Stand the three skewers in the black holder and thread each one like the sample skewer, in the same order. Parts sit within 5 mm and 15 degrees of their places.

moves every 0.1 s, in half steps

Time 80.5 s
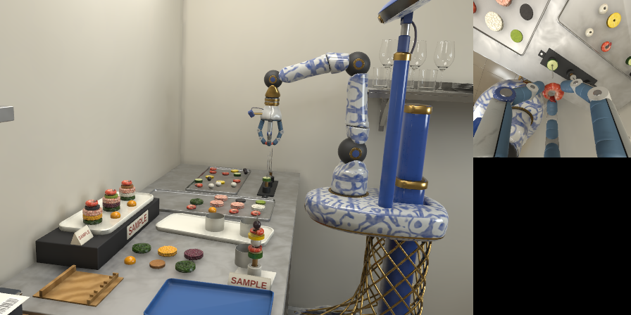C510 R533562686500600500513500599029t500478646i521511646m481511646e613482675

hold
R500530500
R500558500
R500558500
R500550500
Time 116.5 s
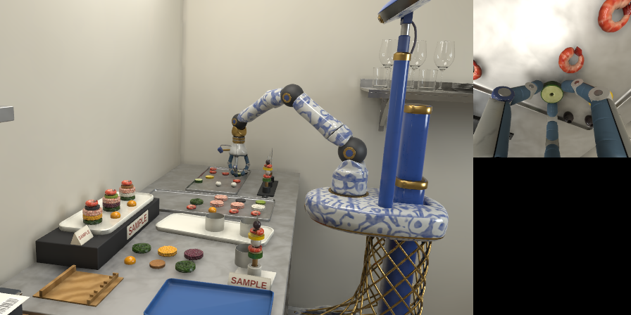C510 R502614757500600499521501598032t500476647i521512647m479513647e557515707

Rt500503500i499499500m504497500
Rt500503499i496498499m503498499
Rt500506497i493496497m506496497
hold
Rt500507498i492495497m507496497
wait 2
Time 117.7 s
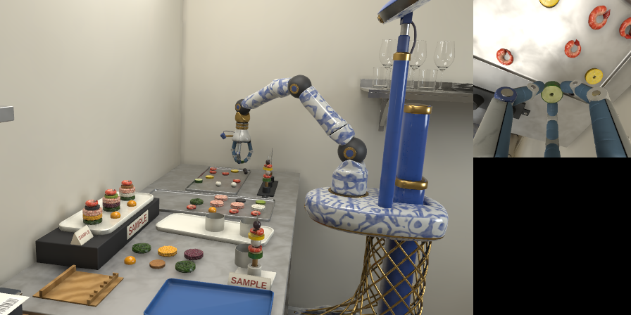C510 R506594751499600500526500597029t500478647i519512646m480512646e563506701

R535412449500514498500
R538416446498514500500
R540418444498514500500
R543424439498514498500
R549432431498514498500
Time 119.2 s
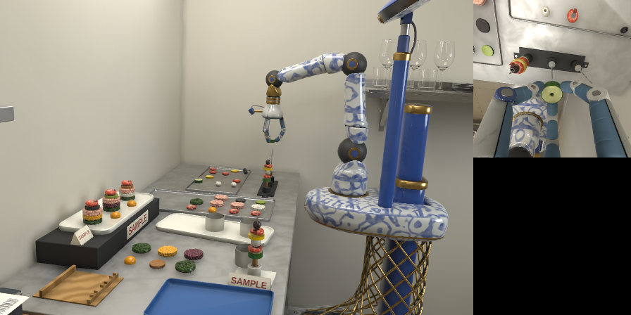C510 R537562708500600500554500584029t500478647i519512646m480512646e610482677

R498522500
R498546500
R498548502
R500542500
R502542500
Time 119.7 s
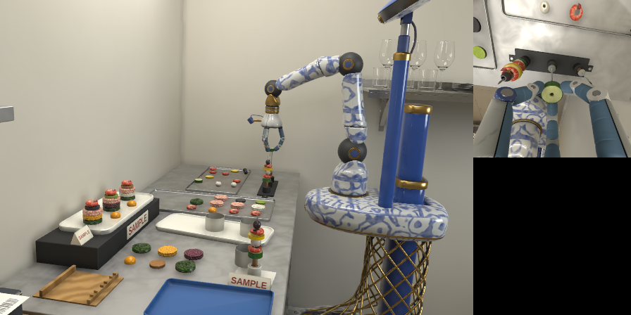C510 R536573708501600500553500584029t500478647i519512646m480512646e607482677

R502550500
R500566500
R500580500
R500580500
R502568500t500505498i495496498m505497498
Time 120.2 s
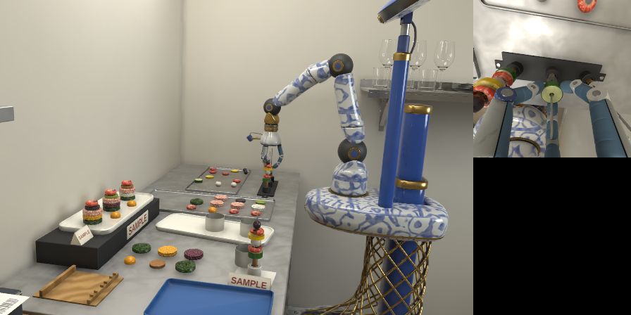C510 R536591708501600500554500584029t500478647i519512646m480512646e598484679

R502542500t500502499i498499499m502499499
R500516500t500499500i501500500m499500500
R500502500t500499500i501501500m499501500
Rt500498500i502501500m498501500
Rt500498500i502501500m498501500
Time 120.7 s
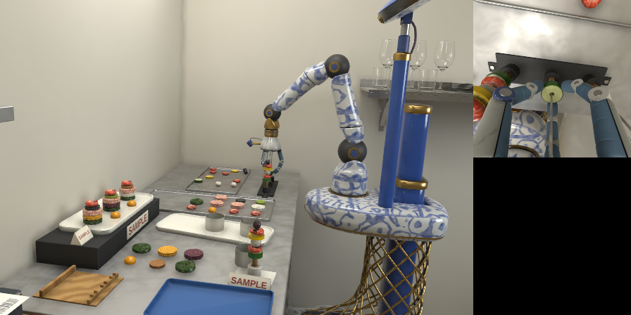C510 R537597708500600500554500584034t500476647i522513647m478513646e594484679

Rt500496500i503502500m497502500
Rt500496500i502501500m498501500
R500486500m499500500
R500454500
R500424500
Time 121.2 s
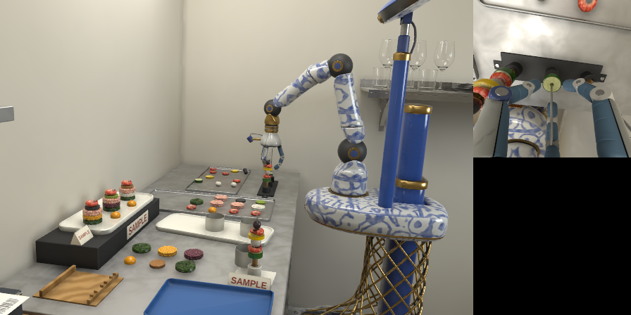C510 R536590708500600500554500584040t500472647i524514647m476514646e597484679

R500406500
R491404503500496500500t500498499i502501500m498501500
R473412514500486500500
R453432524500478500500t500499500
R438468532500470498500
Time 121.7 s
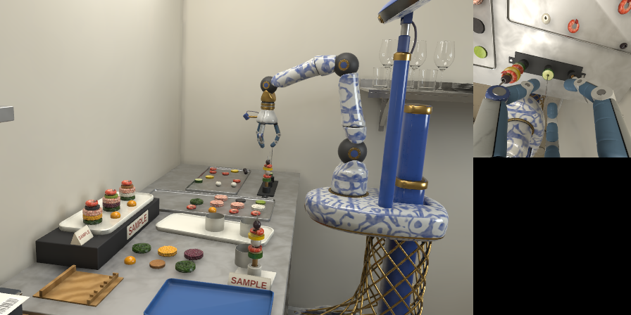C510 R529568712499600500543500590044t500470647i525515647m474515646e603483678

R433502533500466498500
R436524531500464500500
R444540529500462502500
R453554524500464502500
R460566521500464500500
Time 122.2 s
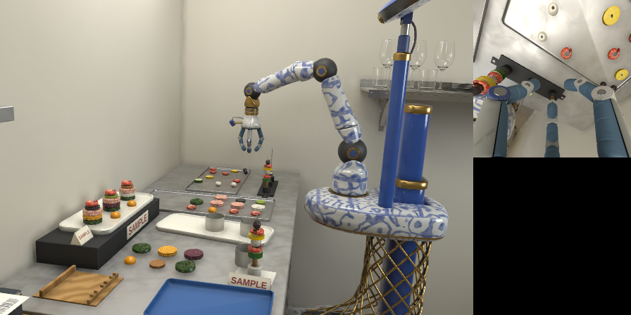C510 R514578720500600499509501600044t500470647i526515647m474515646e583488682

R462570518500464500500
R462572518500464502500
R462572518500464502500
R466568518502466502500
R473554515502472502500
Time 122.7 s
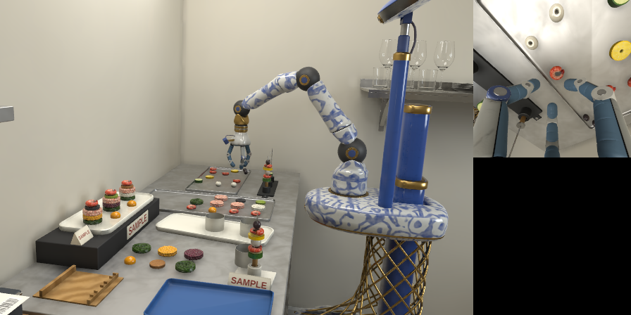C510 R504597725501600499476501597044t500470647i526515647m474515646e569497689

R482536509500480502500
R491518505
R498504502
hold
hold
R500528500
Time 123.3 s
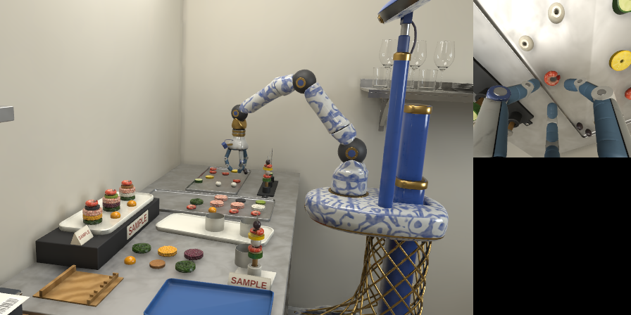C510 R502601725500600499470501595044t500470647i526515647m474515646e566500691

R500554500
R500556500
R500546500
R502526498
hold
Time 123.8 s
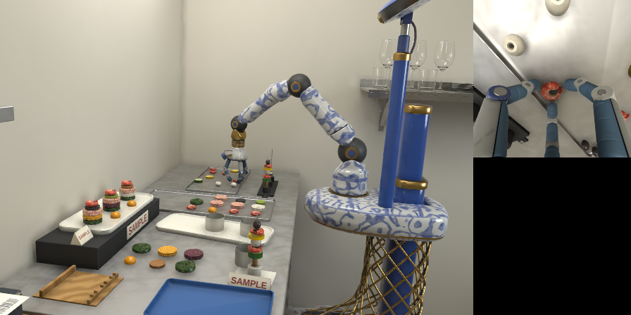C510 R502613725500600499470501595044t500470647i526515647m474515646e561504692

R500500500
Rt500503500i497498500m502499500
R500500500t500506500i495497500m504497500
hold
Rt500506500i495497500m504497500
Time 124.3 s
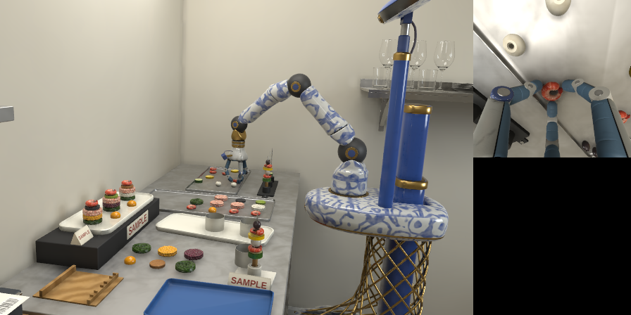C510 R502613725500600499470501595035t500475647i522513647m477513646e561504692

Rt500506500i495497500m504498500
Rt500503500i498498500m502499500
Rt500503498i495497497m504498498
Rt500505497i492495496m508495497
R500494500
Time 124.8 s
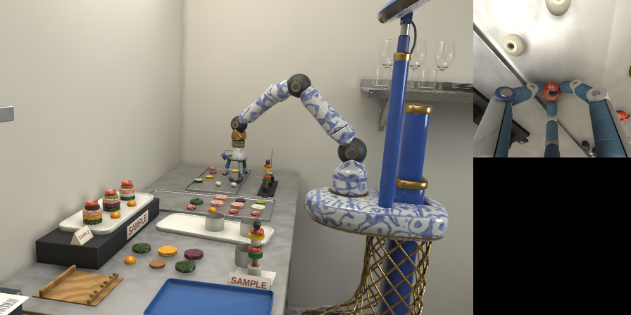C510 R502613725500600499470501595030t500478647i519512647m479512646e561504692

R500468500i494496497m507496497
R502438500
R507418497
R516410493500502500500
R529410485500504500500
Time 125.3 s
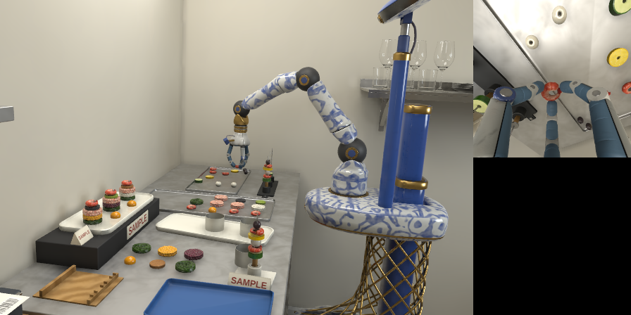C510 R504594724499600499471500596029t500478646i519511646m479512646e569498689

R544418479500506498500
R556428471500508498500
R565436467500510498500
R569440466498510498500
R571442466498510498500
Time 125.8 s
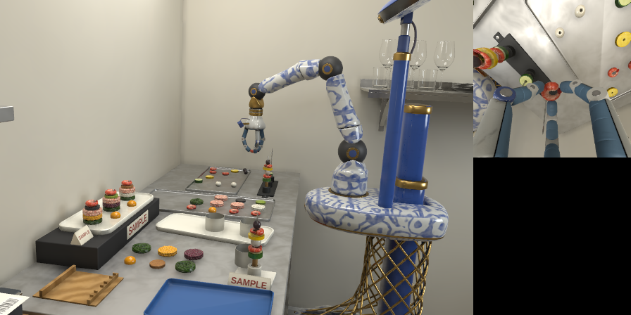C510 R521574716499600500479500598029t500478646i519511646m479512646e589486682

R571442466498510500500
R569444466500510498500
R558454472500508498500
R542466479498506498500
R522482490498504498500
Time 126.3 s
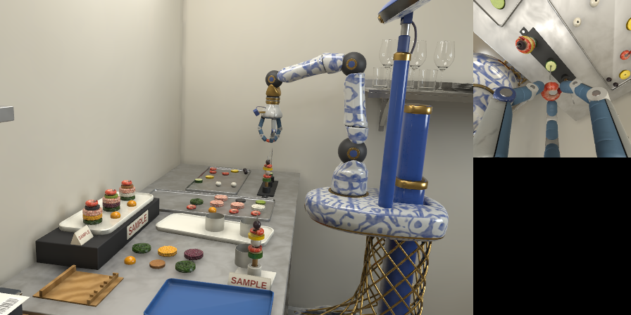C510 R536562708499600500486500599029t500478646i519511646m479512646e610482677

hold
hold
hold
hold
R500530500
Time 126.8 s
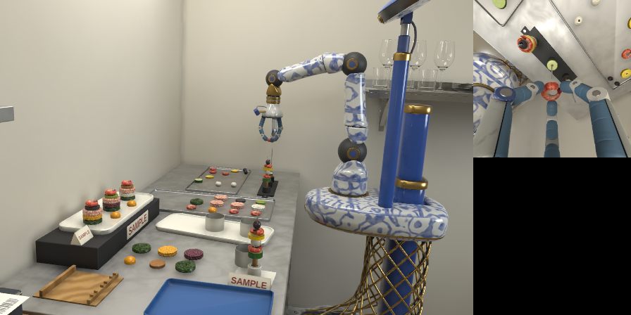C510 R536563708500600500486500599029t500478646i519511646m479512646e610482677

R498558500
R498558502
R500550502
R500564500
R500584500
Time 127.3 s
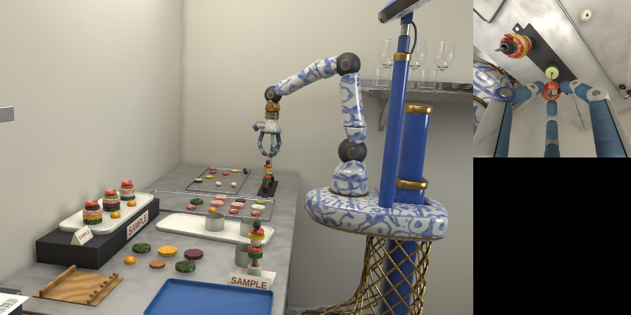C510 R536581708500600499486501599029t500478646i519511646m479512646e604482678

R500590500
R502584500t500504498i496497498m504497498
R500552500t500501500i498499500m501499500
R500520500t500499500i501500500m499500500
Rt500499500i501501500m499501500
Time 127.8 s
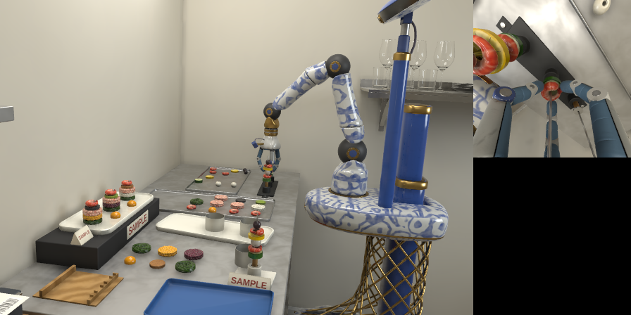C510 R536596708500600500487501599032t500476647i520512647m478512647e595484680

Rt500498500i502501500m499501500
Rt500498500i502501500m498501500
Rt500497500i502501500m498501500
Ri502501500
R500488500t500498500i502501500
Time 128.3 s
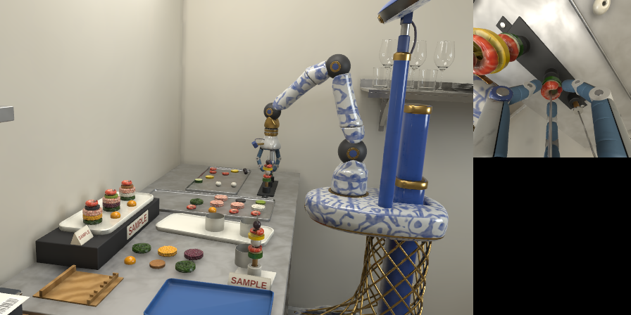C510 R536596708500600500487500599037t500473647i523513647m476513647e595484680

R500458500
R500430500
R500414500
R494408499t500501500i499499500m501500500
R482412499t500505498i495497498m505497498
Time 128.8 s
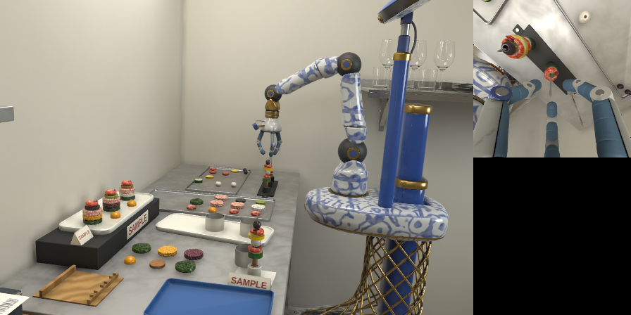C510 R536577708500600500487500599039t500472647i524514647m476514647e605482678

R462434497t500501500i499500500m501500500
R434478494t500503499i496498499m504498499
R418522492t500499501i501500501m499501501
R424554493t500501500i498499500m502499500
R434570492t500500501i501501501m499500501
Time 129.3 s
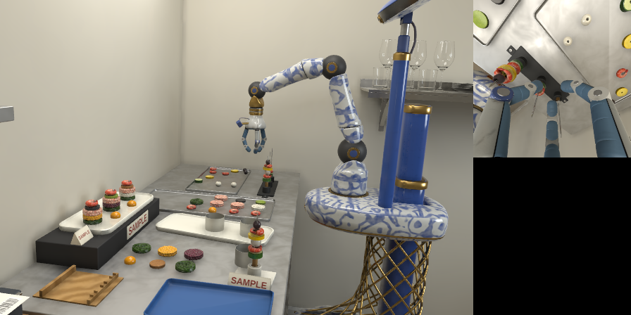C510 R519575707501600499486501599033t500475646i521512646m479512646e591485679

R438576493
R438578493
R438578493i501500500
R444572494
R454560496
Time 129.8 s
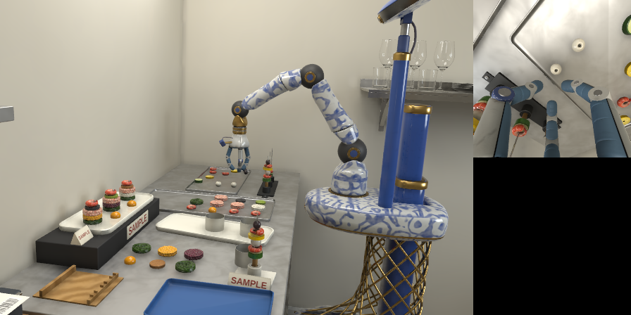C510 R502597705501600499487501599034t500475647i522512647m478512647e571495682

R468542496
R486520498
hold
hold
hold
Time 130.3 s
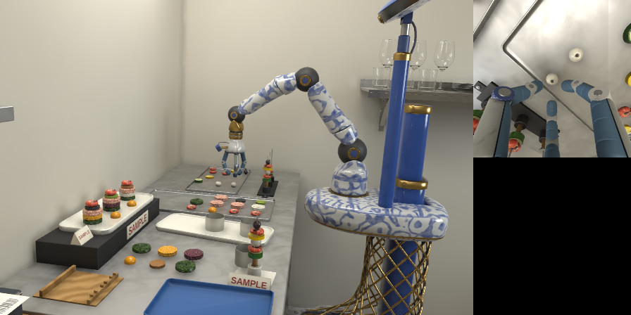C510 R499601705500600499487501599034t500475647i522512647m478512647e566498682

R500528500
R500554500
R500558502
R502546500
R502526498
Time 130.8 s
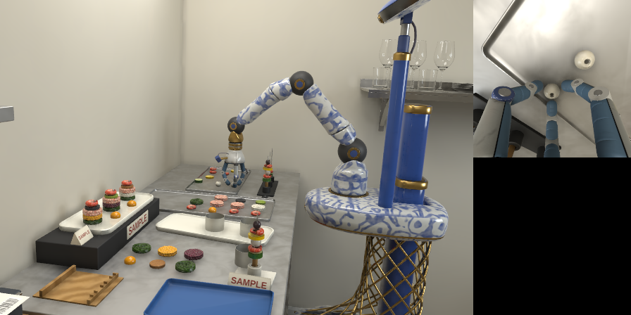C510 R499613705500600499487501599034t500475647i522512647m478512647e562502683

hold
R500500500
Rt500504500i497499500m503499500
Rt500506500i495497500m505498500
Rt500506500m505497500
Rt500506500i495497500m505497500
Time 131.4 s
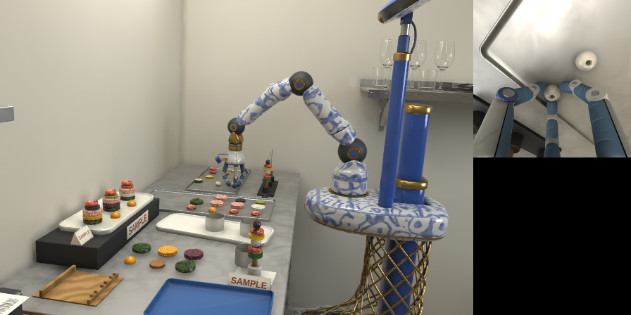C510 R499613705500600499487501599025t500481647i518510647m482511647e561502683

Rt500506500i495497500m505497500
Rt500502499i498499499m502499499
Rt500505497i494496496m506496496
Rt500506496i492495495m508495495
R500494500t500506497i493496496
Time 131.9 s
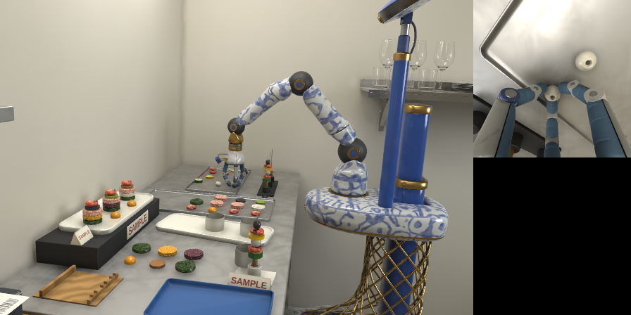C510 R499613705500600499487501599020t500483646i516509646m484509646e561502683

R500468500m507496497
R500438500
R508418501m506496497
R518410503500502500500
R532412504
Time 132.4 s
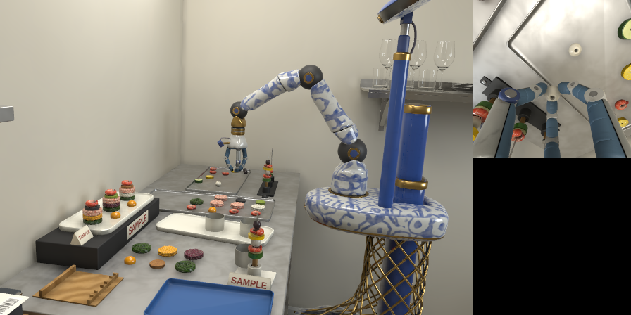C510 R501594705499600500487500599020t500483646i516509646m484509646e570495682

R546418504500504498500
R560428505
R572434507500504498500
R578438508498506498500
R578442508498506498500
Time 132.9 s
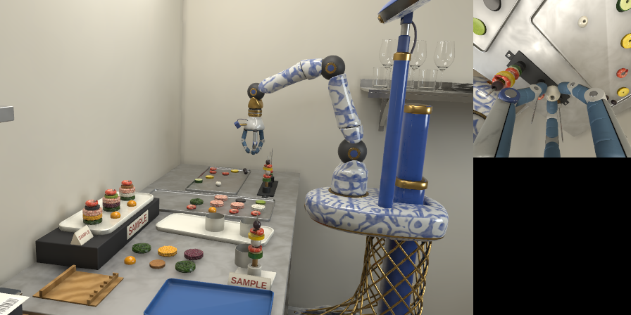C510 R520574707499600499491501600020t500483646i516509646m484509646e590486679

R576444509500506498500
R574444507500506498500
R564454505
R548466504500502498500
R524482502
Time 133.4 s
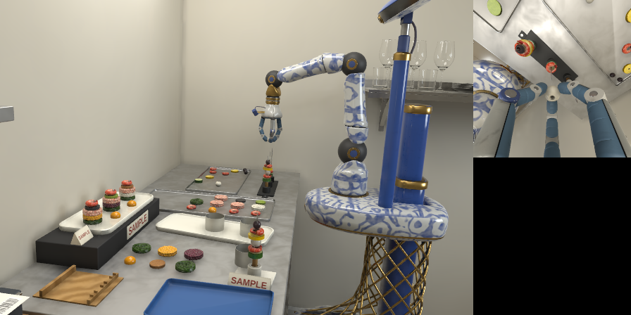C510 R536562708499600500495500600020t500483646i516509646m484509646e610482677

hold
hold
hold
hold
R500528500
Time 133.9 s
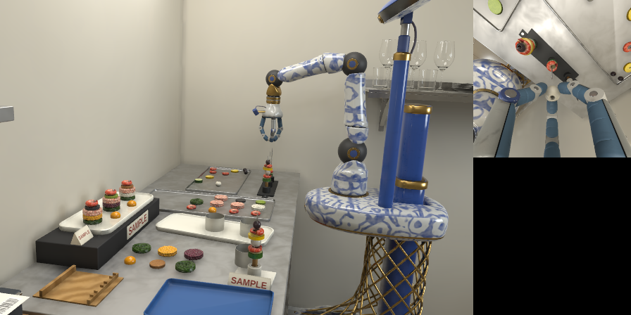C510 R536563708500600500495500600020t500483646i516509646m484509646e610482677

R500554500
R500552500
R500546500
R500556500
R500570500
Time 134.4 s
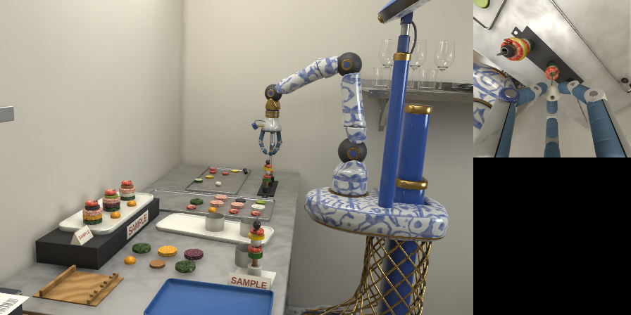C510 R536579708500600500495500600020t500483646i516509646m484509646e605482678

R502580500
R502576500t500504498i496497498m505497498
R500548500t500501499i499499499m502499499
R500520500t500499500i501500500m499500500
Rt500499500i501501500m499501500
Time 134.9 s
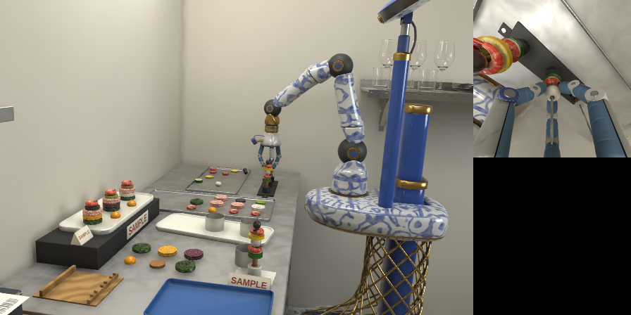C510 R537592708500600500495500600022t500482647i517510646m483510647e598484679

Rt500498500i501501500m498501500
Rt500498500i502501500m498501500
Rt500498500i502501500m498501500
Rt500497500
R500484500
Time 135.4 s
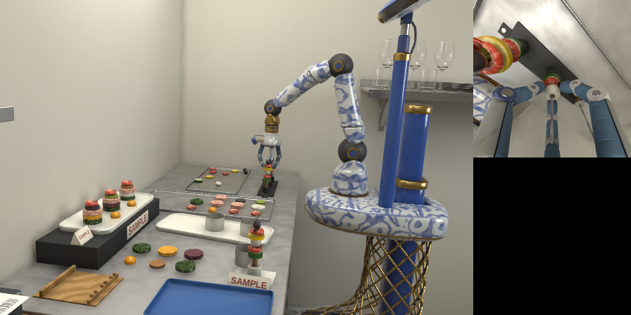C510 R537592708500600500495500600028t500478647i520511646m481511647e598484679

R500450500
R498420502
R493404505m499500500
R473420514t500495500i504503500m495503500
R440466530t500491500i508505500m492505500
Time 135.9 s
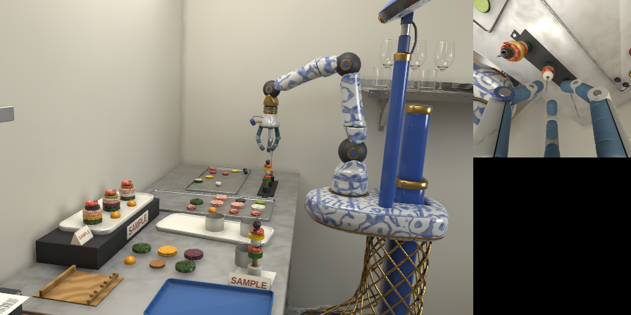C510 R532572710499600500495500600034t500475647i521513646m478512647e604482678

R415510542
R409534545
R411544545
R411546545
R409548545
